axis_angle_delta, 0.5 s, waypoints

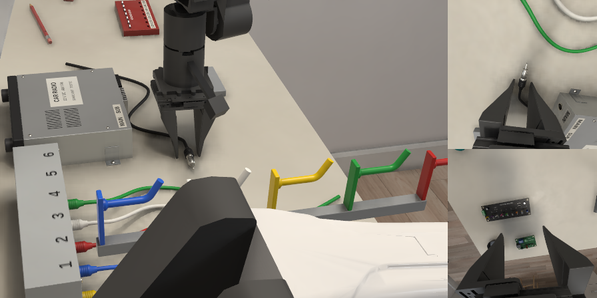R 398 -297 917, -4 1 -100, 0 100 1, 75. L 381 350 812, 0 -4 -100, -100 5 0, 29. Camera 161 -499 1415, 25 79 -56, 96 -27 6

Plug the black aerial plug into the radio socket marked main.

right position: 0.0 0.0 0.0
left position: 0.1 0.2 0.2; rotation: 0.03 0.03 -1.00 5.2; gripper: 0.2
